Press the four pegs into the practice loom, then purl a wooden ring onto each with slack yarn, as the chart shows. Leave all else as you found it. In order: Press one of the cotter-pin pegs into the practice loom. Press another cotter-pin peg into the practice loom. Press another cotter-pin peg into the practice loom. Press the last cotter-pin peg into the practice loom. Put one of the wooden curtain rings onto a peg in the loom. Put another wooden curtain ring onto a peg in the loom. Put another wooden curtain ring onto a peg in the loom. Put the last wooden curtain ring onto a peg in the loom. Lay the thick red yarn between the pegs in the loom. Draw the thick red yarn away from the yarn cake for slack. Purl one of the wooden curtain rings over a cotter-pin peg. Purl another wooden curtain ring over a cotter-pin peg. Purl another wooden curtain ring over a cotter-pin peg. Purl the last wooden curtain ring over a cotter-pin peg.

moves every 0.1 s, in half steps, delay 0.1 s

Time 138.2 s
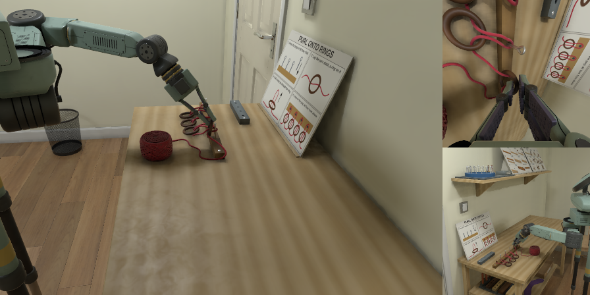C529 R493596465567573485575436518009e363544490

R483508494521524480500
R480514498515526479500
R475518501509528477500
R473520502505530477500
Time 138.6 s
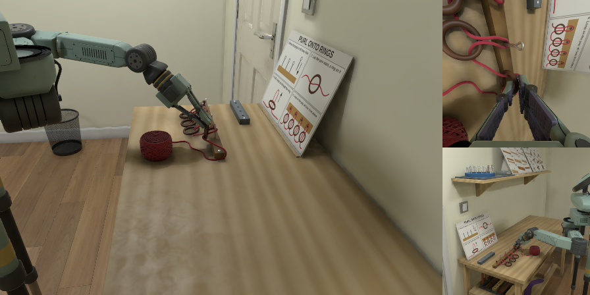C529 R489598464574564480565424496009e354557487

R472520504505530477500
R472520504505530477500
R472520504505528477500
R472522506501520480500
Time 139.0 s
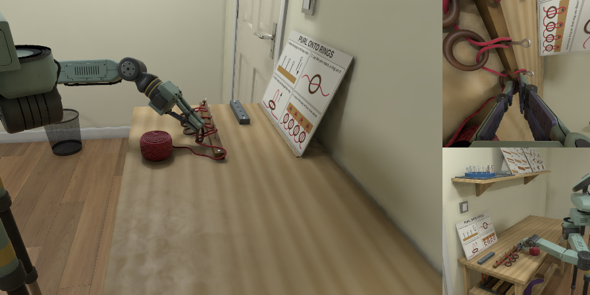C529 R483602465578552466549415482009e345580480

R469524511498510483500
R470528514498504491500
R477532511
R488520506
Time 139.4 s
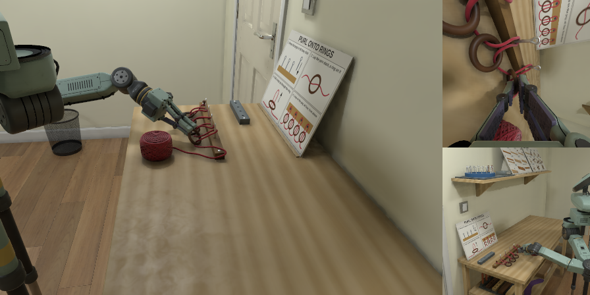C529 R477607467581545462541411481008e340593472

hold
R498502500
hold
hold
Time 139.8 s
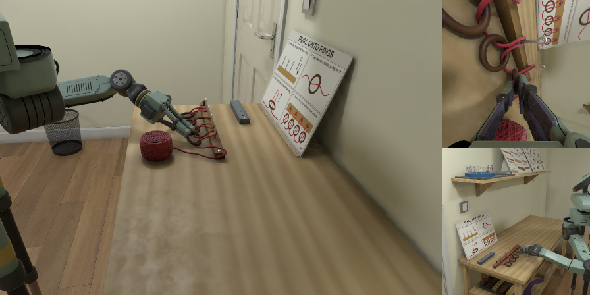C529 R477608467581545462541411481008e340594471

hold
hold
hold
hold
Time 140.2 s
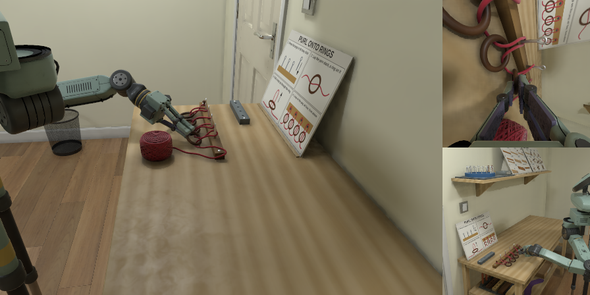C529 R477608467581545462541411481008e340594471

hold
hold
hold
hold
hold
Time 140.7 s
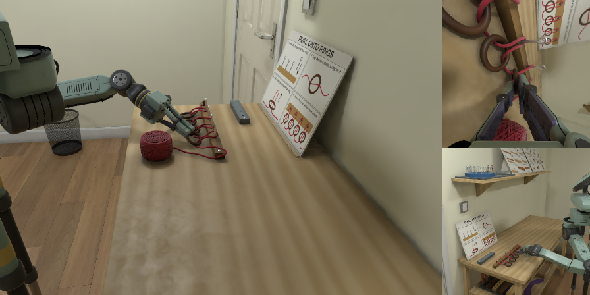C529 R477608467581545462541411481008e340594471

hold
hold
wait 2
R500500500500500500510
R500500500500500500507
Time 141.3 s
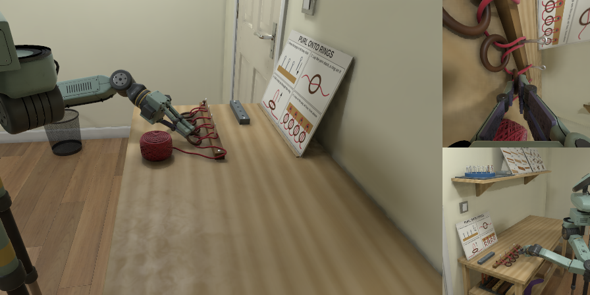C529 R477608467581545462541411481008e340594471

hold
hold
R495498503502500502500
R482494508503500507500
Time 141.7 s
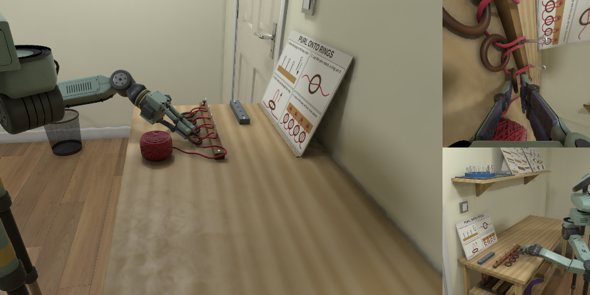C529 R476608468581546462541411481015e339593471

R475484513506500512500
R481472510510500521500
R493462505514500528500
R504454499515500532500e532384550
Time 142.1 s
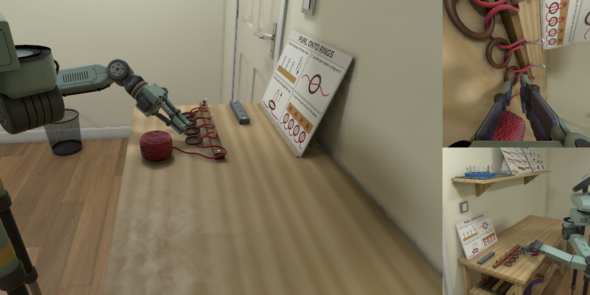C529 R473603469574558466553419475015e339579475

R507448497515500534500
R506446499517500535500
R506448501520502531540
R505452505522506521540
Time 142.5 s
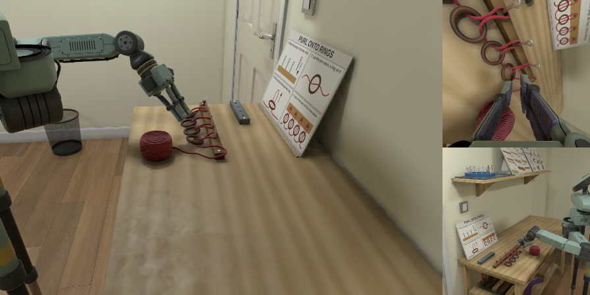C529 R474593469559576473569435468015e346560482

R502460511526512512540
R499466514530516505540
R498468516533520501540
R496468518533520499540
